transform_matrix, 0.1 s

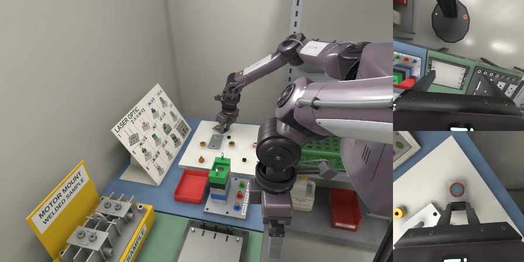R 457 -641 16, 19 -17 -97, -66 -75 0, 33. L 323 130 303, 0 0 -100, 0 100 0, 110. Base. Camera 387 491 782, 15 -82 -56, -99 -12 -9
right matrix: 0.723 -0.664 0.192 0.457 -0.642 -0.748 -0.170 -0.641 0.257 0.000 -0.967 0.016; gripper: 0.033
left matrix: -1.000 -0.001 -0.002 0.323 -0.001 1.000 0.003 0.130 0.002 0.003 -1.000 0.303; gripper: 0.110
base: 0.000 0.000 0.000

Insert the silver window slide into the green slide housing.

right matrix: 0.723 -0.664 0.191 0.457 -0.642 -0.748 -0.169 -0.642 0.256 0.000 -0.967 0.016; gripper: 0.000
left matrix: -1.000 -0.001 -0.002 0.323 -0.001 1.000 0.002 0.130 0.002 0.002 -1.000 0.303
